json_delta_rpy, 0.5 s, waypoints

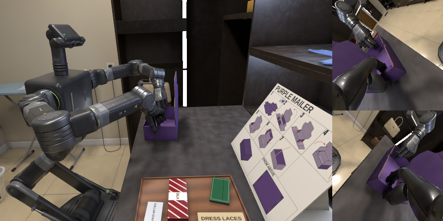R 496 -104 47, 21 0 -98, -4 100 0, 18, tips 15 33 123, 23 67 124, 6 65 124, -10 41 61, -22 40 55. L 481 114 38, 21 -2 -98, -4 100 -3, 4, tips 15 -38 123, 23 -57 125, 7 -56 124, -10 -43 56, -22 -42 51. Base. Camera 665 -903 484, -14 91 -39, 99 13 -4

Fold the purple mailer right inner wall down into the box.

{"right": {"position": {"x": 0.2, "y": -2.4, "z": 1.8}, "rotation": {"roll": 11.8, "pitch": 0.8, "yaw": 0.2}, "grip": 0.00, "thumb": {"thumb_x": 0.7, "thumb_y": 14.6, "thumb_z": -4.0}, "index": {"index_x": -0.6, "index_y": -10.9, "index_z": -1.9}, "middle": {"middle_x": -0.7, "middle_y": -14.1, "middle_z": -4.0}, "ring": {"ring_x": 0.0, "ring_y": 0.3, "ring_z": -2.6}, "little": {"little_x": 0.3, "little_y": 0.1, "little_z": -0.1}}, "left": {"position": {"x": -0.1, "y": 0.5, "z": -1.2}, "grip": 0.00, "thumb": {"thumb_x": 1.7, "thumb_y": -16.5, "thumb_z": -6.0}, "index": {"index_x": -1.2, "index_y": 6.5, "index_z": -3.0}, "middle": {"middle_x": -1.1, "middle_y": 9.5, "middle_z": -5.1}, "ring": {"ring_x": -0.1, "ring_y": 0.0, "ring_z": 0.0}, "little": {"little_x": 0.5, "little_y": 0.4, "little_z": 0.5}}, "base": {"forward": 0.0, "left": 0.2, "turn_left": 0.1}}
